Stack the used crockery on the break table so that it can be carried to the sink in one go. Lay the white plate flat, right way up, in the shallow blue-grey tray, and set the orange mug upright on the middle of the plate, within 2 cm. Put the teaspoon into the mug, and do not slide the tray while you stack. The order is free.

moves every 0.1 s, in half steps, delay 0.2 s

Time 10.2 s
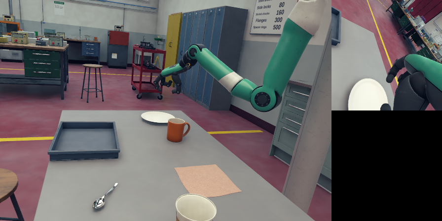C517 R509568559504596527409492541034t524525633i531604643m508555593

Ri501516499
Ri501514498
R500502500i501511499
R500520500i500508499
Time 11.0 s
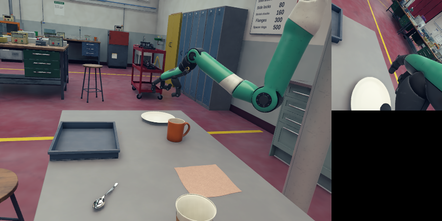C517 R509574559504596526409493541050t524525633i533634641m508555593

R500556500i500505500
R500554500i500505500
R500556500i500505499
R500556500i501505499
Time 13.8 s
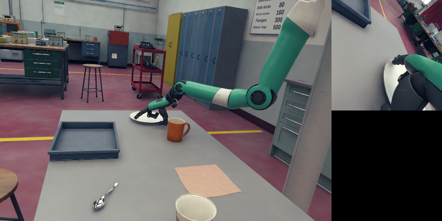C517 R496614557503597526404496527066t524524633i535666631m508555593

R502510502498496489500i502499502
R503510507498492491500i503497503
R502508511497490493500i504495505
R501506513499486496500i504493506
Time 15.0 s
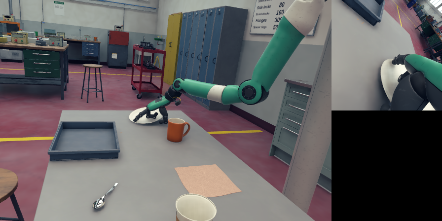C517 R496615564503597525400502504066t524524633i535666631m508555593

R501504515499486496500i500497503
R501504515501488496500i502496504
R501502513500492502500i503496504
R502498509498500508500i505495505
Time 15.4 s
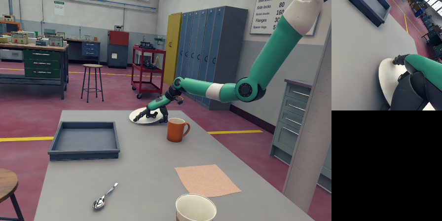C517 R495615567500597526400502492067t524524633i534667630m508555593

R503496507497506512500i505497502
R501496504495508513500i504503497
R502494502495508513500i500506494
R502490502497510516500i496506494
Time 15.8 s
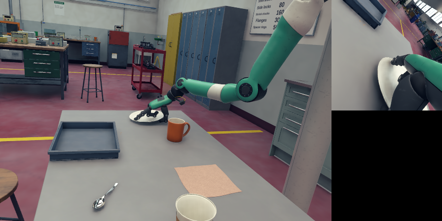C517 R495615569492597524400494493065t524524633i539664633m508555593

R501488504498510518500i495501499
R503490505496510520500i497498502
R503490503495510522500i499497503
R503488505495512523500
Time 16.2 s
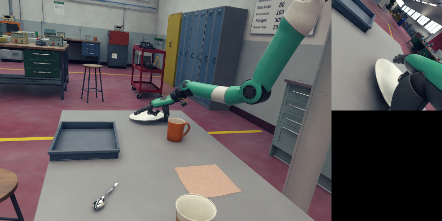C517 R495613569481596522402481500068t524524633i535670628m508555593

R503490503495512523500
R503492505496510520500
R503494503497506512500
hold
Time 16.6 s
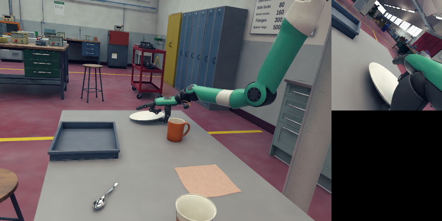C517 R495610570467592520407464510067t524524633i535667630m508555593

hold
hold
Ri498493506
Ri497494505
Rt500501500i497485510
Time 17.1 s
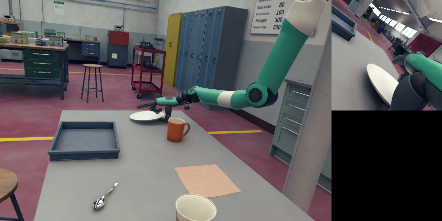C517 R495610570464591520409461512067t524524633i535667631m508555593

Ri499485510
Ri500484509
Ri500484508
Ri499483507
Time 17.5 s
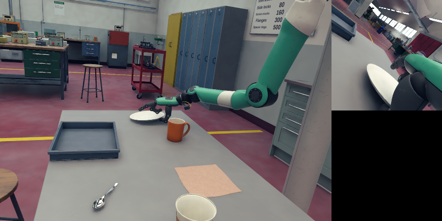C517 R495610570464591520409461511059t524524633i532651642m508555593

Ri499483506
Ri499483505
Ri499483504
Ri499483503
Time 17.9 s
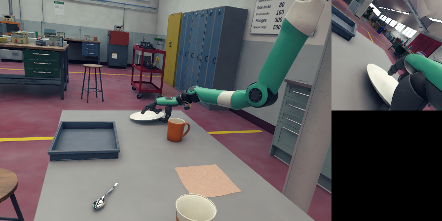C517 R495610570464591520408461511048t524524633i531630651m508555593

Ri500482502
R500500500500502502500i500482501
R500496500498506510500i500484500
R502490502496510520500i499485500
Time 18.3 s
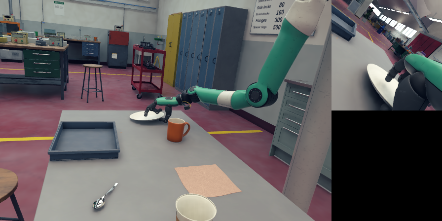C517 R495610570464591520409461512037t524524633i531609655m508555593

R503488503495512525500i499489500
R505490503495512525500
R505492503495512525500
R505492503495512523500
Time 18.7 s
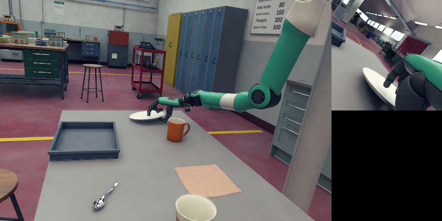C517 R495608570452585520417448520028t524524633i530591655m508555593

R503496503497508514500
R502498500
hold
hold
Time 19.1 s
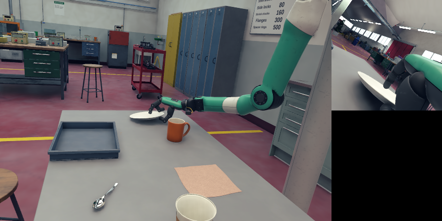C517 R496606571442579521426438527028t524524633i530590655m508555593

hold
Rt500498503i494510497
Ri493510491
Ri494508491
Rt500499501i498501492
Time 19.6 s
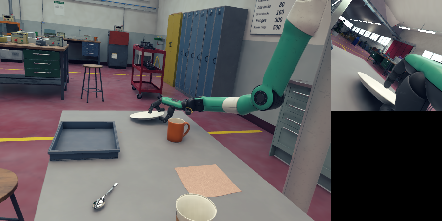C517 R496606571442579521426438527031t524523635i527594653m508555593

Ri500497492
Rt499499501i501496492
Ri501496492
Ri501496495
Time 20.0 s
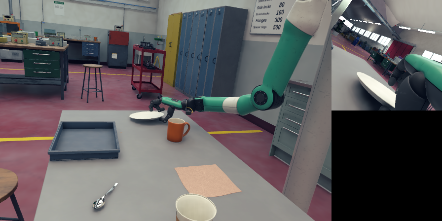C517 R496606571442579521426438527033t524522637i523595642m508555593

Ri501496497
Ri501496499
Ri500495500
Ri500495500
Ri500495500
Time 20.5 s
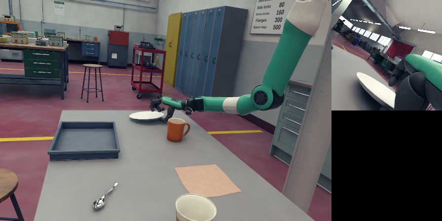C517 R496606571442579521426438527031t523520638i525589635m508555593

Ri500495500
Ri500495500
Ri500495500
Ri500495500
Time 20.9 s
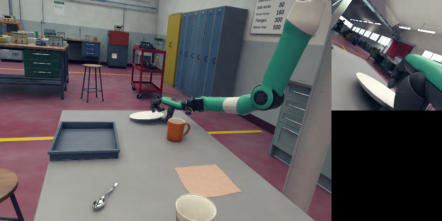C517 R496606571442579521426438527028t523520638i526583635m508555593

Ri500495500
Ri500495500
Ri500495500
Ri500495500
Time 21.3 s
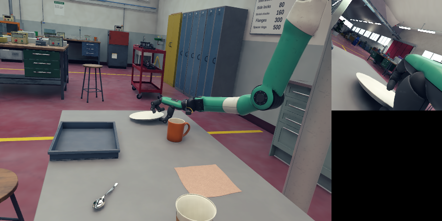C517 R496606571442579521426438527025t523521638i526577635m508555593

Ri500495500
Ri500495500
Ri501495500
Ri501495500
